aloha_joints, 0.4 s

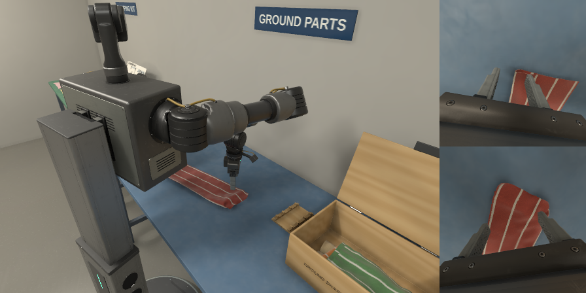R joints 90 21 -120 117 -63 -13 64, 411 -166 89, 0 0 -100, -88 -48 0, 89. L joints 78 26 -124 132 -66 -36 101, 306 211 41, 4 0 -100, 100 -2 4, 47. Torso joints 866. Base. Camera -370 -711 803, 68 54 -49, 62 -79 -1
[1.356, 0.457, -2.163, 2.296, -1.158, -0.627, 1.756, 0.43, 1.563, 0.367, -2.091, 2.039, -1.103, -0.232, 1.114, 0.81, 0.866, 0.000, 0.000, 0.000]

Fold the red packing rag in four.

[1.414, 0.382, -2.143, 2.338, -1.218, -0.585, 1.660, 0.48, 1.576, 0.314, -2.083, 1.997, -1.103, -0.197, 0.910, 0.81, 0.866, 0.000, 0.000, 0.000]
